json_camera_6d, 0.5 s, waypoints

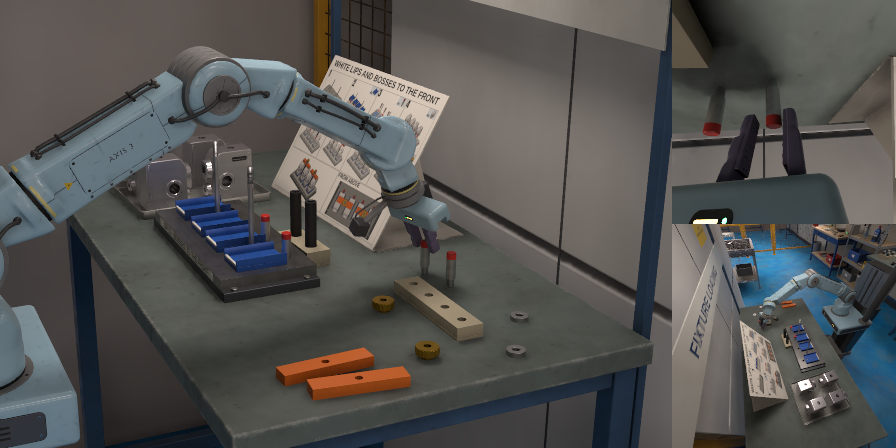R 138 26 1861, 30 78 54, -64 -26 73, 28. Base. Camera 707, 0 -94 -33
{"arm": {"position": [0.138, 0.026, 1.861], "rotation": [-0.709, 0.566, -0.421, -0.637, -0.255, 0.728], "gripper": 0.028}, "base": [0.000, 0.000, 0.000]}

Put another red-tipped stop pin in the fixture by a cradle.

{"arm": {"position": [0.140, 0.033, 1.862], "rotation": [-0.708, 0.567, -0.421, -0.637, -0.255, 0.728], "gripper": 0.028}, "base": [0.000, 0.000, 0.000]}
